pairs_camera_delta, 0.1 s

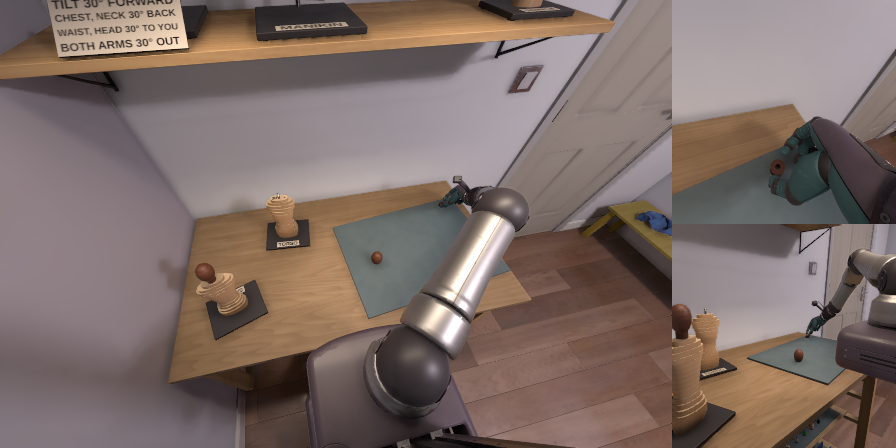R 460 -95 1054, -40 38 83, 48 -69 54, 19, tips 15 23 124, 15 70 125, 6 43 75, -10 40 67, -22 39 59. Base. Camera 806, 0 -62 -79

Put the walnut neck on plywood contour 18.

position x=-2 y=+7 z=+11 rotation rx=+0.1 ry=+0.1 rz=+0.0 grip=-16 thumb thumb_x=-1 thumb_y=+11 thumb_z=+0 index index_x=+0 index_y=-11 index_z=+0 middle middle_x=+0 middle_y=+0 middle_z=+0 ring ring_x=+0 ring_y=+0 ring_z=-1 little little_x=+1 little_y=+0 little_z=+0 | base forward=+0 left=+0 turn_left=+0.0
